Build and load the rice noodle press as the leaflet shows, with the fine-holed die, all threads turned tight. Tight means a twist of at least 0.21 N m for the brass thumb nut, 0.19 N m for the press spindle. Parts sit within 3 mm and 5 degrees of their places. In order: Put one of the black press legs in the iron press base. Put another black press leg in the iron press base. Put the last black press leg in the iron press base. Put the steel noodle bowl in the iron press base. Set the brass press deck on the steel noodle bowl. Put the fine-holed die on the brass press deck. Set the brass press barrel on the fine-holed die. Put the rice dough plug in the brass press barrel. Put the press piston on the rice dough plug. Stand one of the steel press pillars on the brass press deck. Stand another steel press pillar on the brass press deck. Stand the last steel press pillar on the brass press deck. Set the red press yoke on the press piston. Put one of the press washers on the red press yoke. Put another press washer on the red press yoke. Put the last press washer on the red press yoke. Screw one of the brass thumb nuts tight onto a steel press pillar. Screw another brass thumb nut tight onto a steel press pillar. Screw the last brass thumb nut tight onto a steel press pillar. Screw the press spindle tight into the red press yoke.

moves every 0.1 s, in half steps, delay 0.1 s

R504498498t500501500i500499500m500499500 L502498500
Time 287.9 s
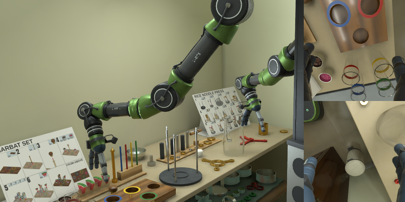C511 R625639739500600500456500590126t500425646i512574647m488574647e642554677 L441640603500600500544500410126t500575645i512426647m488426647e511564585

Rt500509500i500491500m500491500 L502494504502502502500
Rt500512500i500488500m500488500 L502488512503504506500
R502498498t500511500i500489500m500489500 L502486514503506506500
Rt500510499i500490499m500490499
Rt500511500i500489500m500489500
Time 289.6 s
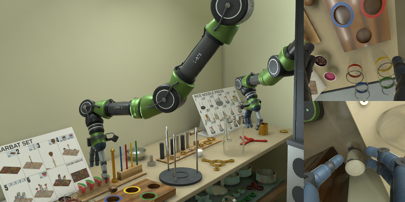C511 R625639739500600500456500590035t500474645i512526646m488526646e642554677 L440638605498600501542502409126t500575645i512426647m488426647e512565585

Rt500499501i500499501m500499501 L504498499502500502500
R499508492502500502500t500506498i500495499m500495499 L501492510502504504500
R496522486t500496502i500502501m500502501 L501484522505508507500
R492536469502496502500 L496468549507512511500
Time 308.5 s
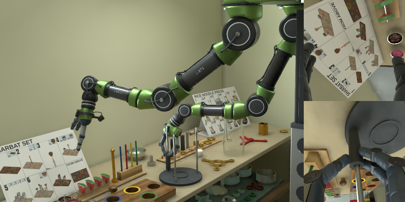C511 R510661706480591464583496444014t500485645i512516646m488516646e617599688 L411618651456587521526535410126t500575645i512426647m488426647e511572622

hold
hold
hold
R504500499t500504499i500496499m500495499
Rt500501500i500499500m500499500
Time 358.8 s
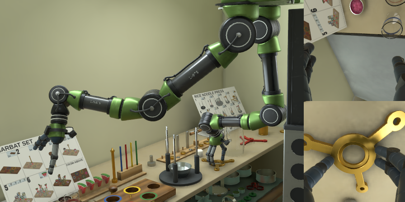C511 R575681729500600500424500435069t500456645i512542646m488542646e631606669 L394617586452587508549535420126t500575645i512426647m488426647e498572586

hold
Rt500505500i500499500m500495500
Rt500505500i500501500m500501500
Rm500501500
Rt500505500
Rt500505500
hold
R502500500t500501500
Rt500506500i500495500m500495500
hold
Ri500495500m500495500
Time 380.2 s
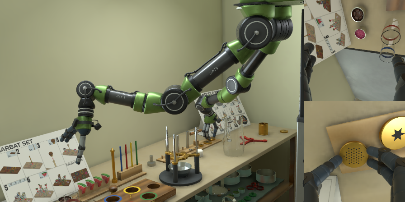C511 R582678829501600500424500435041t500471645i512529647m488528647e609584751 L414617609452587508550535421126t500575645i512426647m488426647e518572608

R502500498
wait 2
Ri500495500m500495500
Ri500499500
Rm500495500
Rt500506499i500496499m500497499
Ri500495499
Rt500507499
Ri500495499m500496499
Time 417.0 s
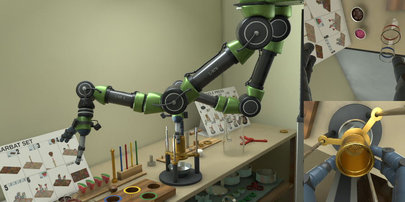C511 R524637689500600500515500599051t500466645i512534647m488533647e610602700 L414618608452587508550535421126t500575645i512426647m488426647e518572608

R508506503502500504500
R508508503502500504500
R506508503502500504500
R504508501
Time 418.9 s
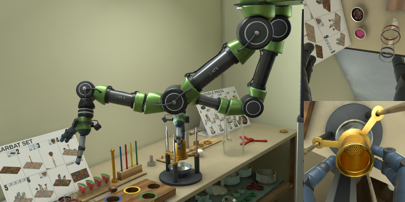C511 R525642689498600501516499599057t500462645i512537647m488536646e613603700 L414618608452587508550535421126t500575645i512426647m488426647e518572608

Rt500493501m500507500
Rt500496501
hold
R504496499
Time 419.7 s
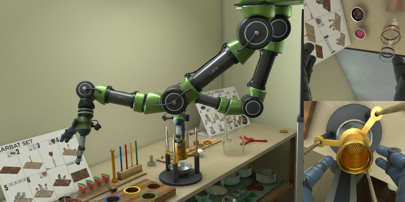C511 R525639689498600501515499599072t500455646i512544647m488544646e613603700 L414618608452587508550535421126t500575645i512426647m488426647e518572608

R496388517500516502500
R488370536498528502500
R481376569498548502500
R477402602497566504500
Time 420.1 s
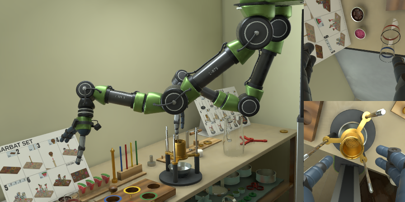C511 R523621692497600501525500597072t500455646i512544647m488544646e609602701 L414618608452587508550535421126t500575645i512426647m488426647e518572608

R485456623497582504500
R501506633497588506500
R523554630497592506500
R544584623497592506500
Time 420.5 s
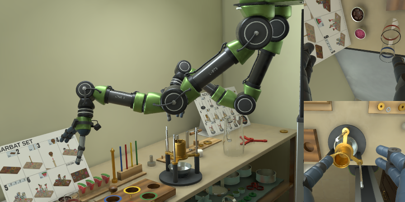C511 R521614711495600500565503576072t500455646i512544647m488544646e607601706 L414618608452587508550535421126t500575645i512426647m488426647e518572608

R569606610499592506500
R587618598499590506500
R603624580499586506500
R609622565499580506500
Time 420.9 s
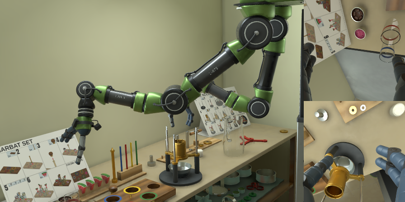C511 R531631729493600501594506534072t500455646i512544647m488544646e624605705 L414617608452587508550535421126t500575645i512426647m488426647e518572608

R601614546501570504500
R584604530501558504500
R558584515500540502500
R535564506502526502500
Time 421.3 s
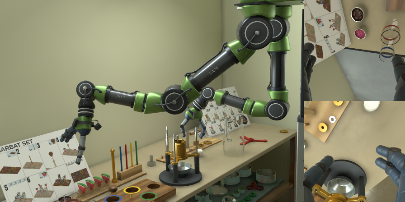C511 R546649737491600503600509496072t500455646i512544647m488544646e643607697 L414617608452587508550535421126t500575645i512426647m488426647e518572608

R516538502
hold
hold
hold
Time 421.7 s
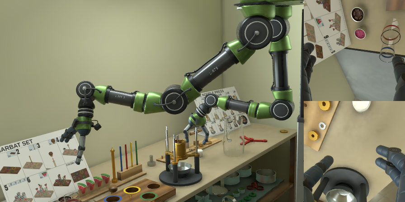C511 R549655737491600504599509488072t500455646i512544647m488544646e648606694 L414618608452587508550535421126t500575645i512426647m488426647e518572608

hold
B501502500
B504510502
B508524504
B511534506
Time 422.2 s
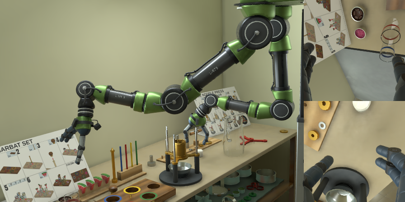C511 R548655737491599504599510488072t500455646i512544647m488544646e647606693 L414617608451587508550535421126t500575645i512426647m488426647e517572607

B512535506
R495498491500500500500 B508524505
hold
hold
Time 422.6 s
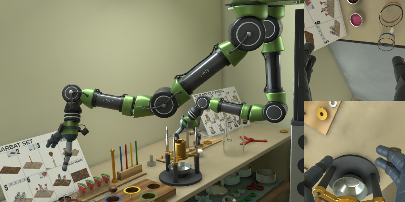C511 R535655724492600505599509490072t500455646i512544647m488544646e637606684 L403619593452587508551535422126t500575645i512426647m488426647e508572596

hold
hold
hold
hold
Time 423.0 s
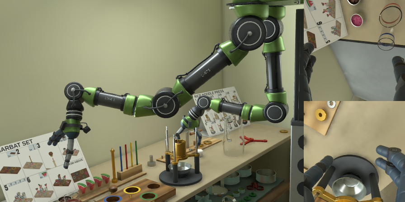C511 R538656727490599503599510489072t500455646i512544647m488544646e638606684 L406616596451587507551535421126t500575645i512426647m488426647e508572596

hold
hold
hold
hold
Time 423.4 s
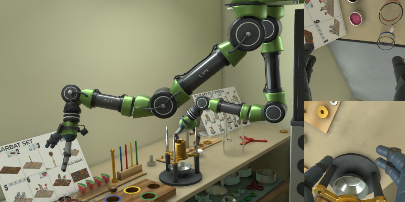C511 R536656725491600504599509490072t500455646i512544647m488544646e637606684 L403618593452587508551535422126t500575645i512426647m488426647e508572595

hold
hold
hold
R492500513500504500500t500505500i500495500m500495500
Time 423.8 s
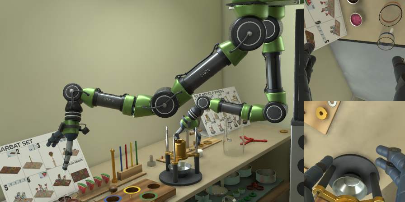C511 R537656726491599504599510490072t500455646i512544647m488544646e637606684 L404617594451587507551535421126t500575645i512426647m488426647e508572595

R484502530500508498500
R472502562498514496500t500505500i500495500m500495500
R469502591498520496500t500505500i500495500m500495500
R482502625495528495500t500505500i500495500m500495500
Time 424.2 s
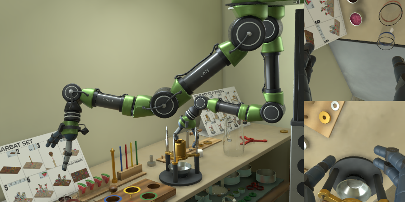C511 R534656729492600504599509486063t500459646i512540647m488539647e633607686 L404617594451587508551535422126t500575645i512426647m488426647e508572595

R511502646495534493500t500503500i500498500m500498500
R560506639495538493500t500512498i500491499m500491499
R604514616495538493500t500504499i500497499m500497499
R625526577497534494500t500499500i500499500m500500501
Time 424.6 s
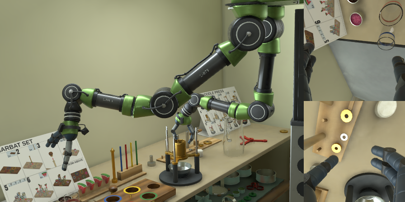C511 R534657751496600502595504469053t500465645i512535647m488535646e623607693 L404618594452587507551535421126t500575645i512426647m488426647e508572595

R618536543497528494500m500503501 L506496499
R585544517499518496500
R549546506499510496500
R520534501
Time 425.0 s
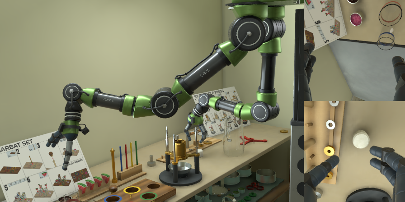C511 R552662761499600500589501453052t500465645i512534647m488534647e628607689 L404617594451587507551535421126t500575645i512426647m488426647e508572595

R508518501502502498500
hold
hold
hold
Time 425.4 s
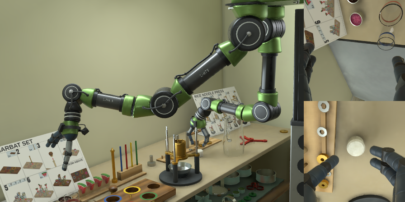C511 R555666761500600500588500452052t500465645i512534647m488534647e628607688 L404618594452587507551535421126t500575645i512426647m488426647e508572595

hold
hold
R502516500
R504534499498500500500
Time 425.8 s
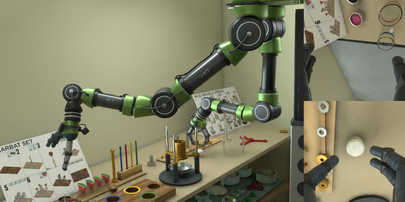C511 R555666761500600500588500452052t500465645i512534647m488534647e628607688 L404617594451587507551535421126t500575645i512426647m488426647e508572595

R504548499
R504552501
R504546501
R504538499
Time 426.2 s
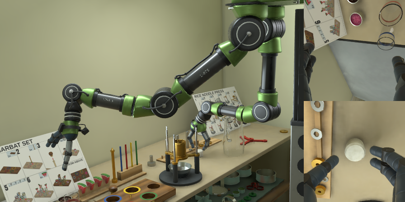C511 R555672761500600499588500452052t500465645i512534647m488534647e628607689 L404617594451587507551535421126t500575645i512426647m488426647e508572595

hold
R502510500
hold
hold
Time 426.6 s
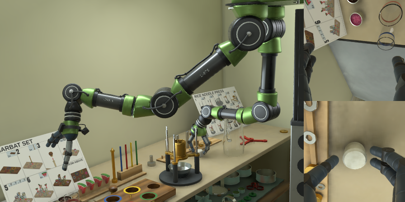C511 R555677761500600499588500452052t500465645i512534647m488534647e628607689 L404617594451587507551535421126t500575645i512426647m488426647e508572595

R502500500
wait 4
R502500500
hold
hold
Rt500505500i500495500m500495500
hold
Rt500505500i500495500m500495500
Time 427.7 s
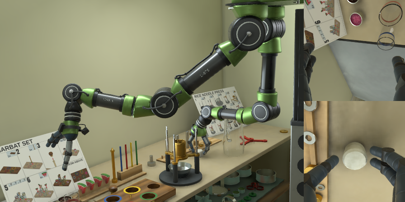C511 R555678761500600499588500452051t500465645i512533647m488534647e628607689 L404617594451587507551535421126t500575645i512426647m488426647e508572595

Rt500505500i500495500m500494500
Rt500505500i500495500m500494500
Rt500505500i500495500m500494500
Rt500505500i500495500m500494500
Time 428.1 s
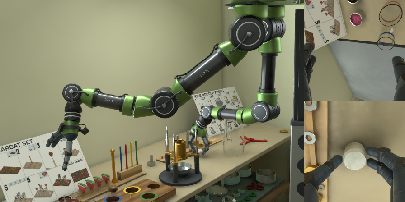C511 R555678761500600499588500452038t500472645i512527647m488527647e628607689 L404617594451587507551535421126t500575645i512426647m488426647e508572595

Rt500501500i500499500m500499500
Rt500503499i500497499m500497499
Rt500504499m500496499
Rt500506499i500496499
Rt500505499m500496499
hold
Ri500496499
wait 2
R502484500
R500468498500498500500
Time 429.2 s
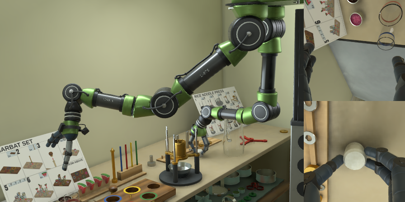C511 R555678761500600499588500452032t500475645i512524646m488524647e628607689 L404617594451587507551535421126t500575645i512426647m488426647e508572595

R496446497500494500500
R485428492500486500500
R463410481500474500500
R439396465500464500500
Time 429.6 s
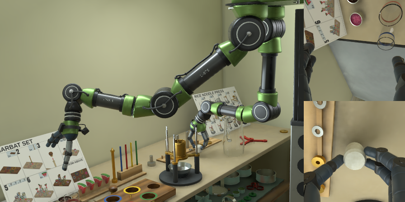C511 R554669760500600500590500456032t500475645i512524646m488523647e628607689 L404617594451587507551535421126t500575645i512426647m488426647e508572595

R418388446500454500500
R406384429500446500500
R404386413500442500500
R407386401498440500500
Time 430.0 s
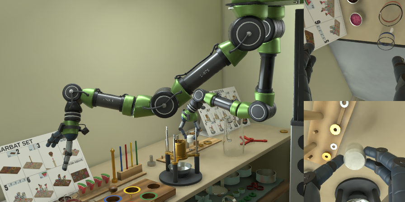C511 R541651752500600500598500480031t500475645i512524646m488523647e624607692 L404617594451587507551535421126t500575645i512426647m488426647e508572595

R417388390498438500500
R426390380498438500500
R439394371498436500500
R450398361498434500500
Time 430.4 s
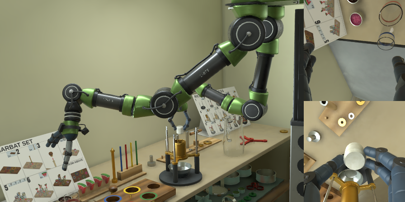C511 R527633734500600501599499514031t500475645i512524646m488523647e616606695 L404617594451587507551535421126t500575645i512426647m488426647e508572595

R467406351498432500500
R480418345498432500500
R498444341498430500500
R512476345498430500500
